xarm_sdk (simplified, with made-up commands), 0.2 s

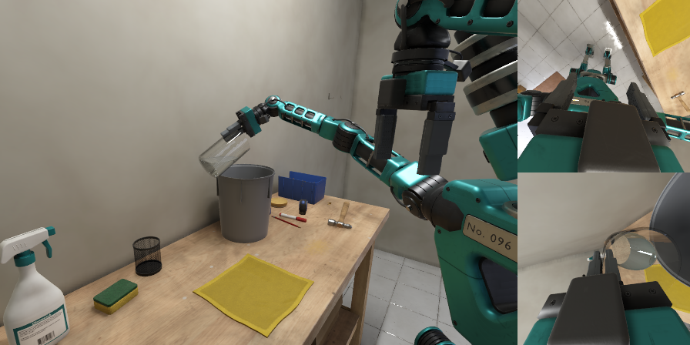R 511 -670 417, 85 11 -51, -47 -28 -84, 10. L 281 -41 463, 0 0 -100, 0 -100 0, 94. Camera 575 331 545, -18 -95 -25, -98 18 2
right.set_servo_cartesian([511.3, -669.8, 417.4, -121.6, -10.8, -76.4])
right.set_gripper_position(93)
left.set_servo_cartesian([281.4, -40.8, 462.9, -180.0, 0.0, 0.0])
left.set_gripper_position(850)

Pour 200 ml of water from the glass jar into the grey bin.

right.set_servo_cartesian([509.6, -670.4, 419.2, -120.1, -10.3, -76.7])
right.set_gripper_position(4)
left.set_servo_cartesian([280.8, -40.1, 463.1, -180.0, 0.0, 0.0])
